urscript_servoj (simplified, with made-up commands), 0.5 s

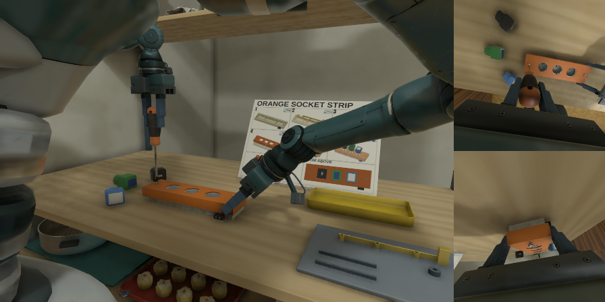R joints 57 48 -89 92 101 -34 -52, 460 -111 31, 14 66 -73, -98 21 1, 78. L joints 85 29 -85 87 85 -92 -137, 509 121 209, 1 0 -100, -24 -97 0, 33. Torso joints 451. Base. Camera -140 -244 281, 95 25 -20, 25 -97 1
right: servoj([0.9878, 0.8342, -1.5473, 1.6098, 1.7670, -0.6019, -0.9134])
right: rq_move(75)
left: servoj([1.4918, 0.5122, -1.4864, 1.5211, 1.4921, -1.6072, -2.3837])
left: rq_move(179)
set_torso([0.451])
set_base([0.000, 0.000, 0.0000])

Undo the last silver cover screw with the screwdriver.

right: servoj([0.9838, 0.8309, -1.5469, 1.6035, 1.7689, -0.6001, -0.9188])
right: rq_move(98)
left: servoj([1.4538, 0.5021, -1.4595, 1.5101, 1.4552, -1.6224, -1.6446])
left: rq_move(255)
set_torso([0.453])
set_base([0.000, 0.000, -0.0001])
